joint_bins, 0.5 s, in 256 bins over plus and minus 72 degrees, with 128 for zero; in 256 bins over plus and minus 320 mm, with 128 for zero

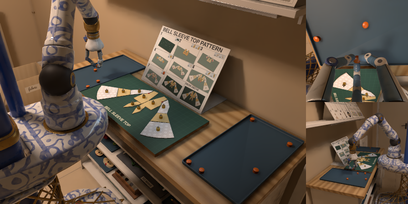R joints -47 37 0 94 -1 48 77, 405 367 83, 2 1 -100, 87 -50 1, 12, tips 0 -14 146, 12 6 146, -12 7 146. Torso joints 508. Base. Camera -207 -798 693, 54 63 -55, 76 -65 0

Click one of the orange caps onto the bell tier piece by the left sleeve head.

142 101 126 178 129 105 111 0 128 128 128 128 128 128 128 128 128 128 128 128 128
